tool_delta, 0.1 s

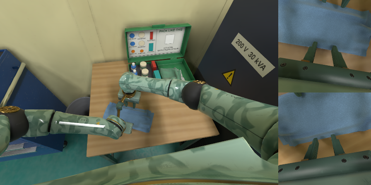R -51 651 346, -1 100 -5, -97 0 24, 35. L -78 658 231, 9 93 37, 97 0 -24, 40. Base. Head -11 56. Camera 687, 0 83 56, 100 0 0

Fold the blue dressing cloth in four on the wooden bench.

L497500503 B500500500 E500500
